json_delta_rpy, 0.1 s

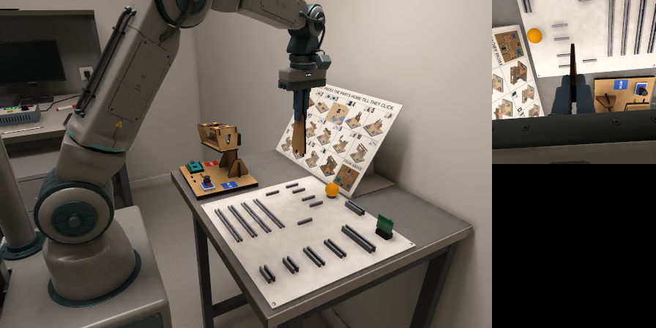R 593 118 1124, 1 0 -100, -100 -1 -1, 5. Base. Camera 123 -554 1370, 38 82 -43, 90 -43 -1

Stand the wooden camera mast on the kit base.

{"arm": {"position": {"x": -15.5, "y": 15.6, "z": 9.3}, "rotation": {"roll": 0.0, "pitch": 0.1, "yaw": -0.3}, "grip": 0.00}}
